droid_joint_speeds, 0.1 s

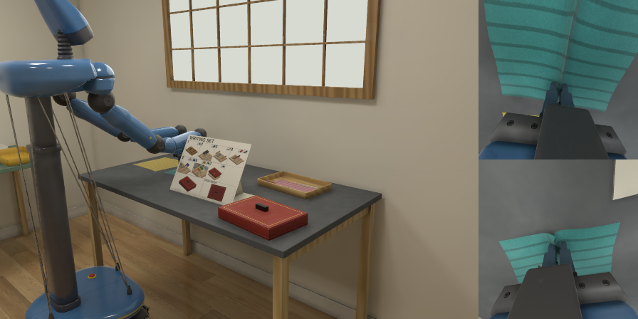R joints -7 42 54 0 -96 93, 665 -146 13, 0 0 -100, -100 -6 0, 11. L joints -18 46 47 0 -93 -69, 656 28 13, 1 0 -100, -100 -6 -1, 10. Torso joints 617. Base. Camera -699 -1929 654, 66 71 -25, 73 -68 -2

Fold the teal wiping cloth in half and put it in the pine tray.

[0.00, 0.00, 0.00, 0.00, 0.00, 0.00, 0.89, 0.00, 0.00, 0.00, 0.00, 0.00, 0.00, 0.90, 0.000, 0.000, 0.000, 0.00]
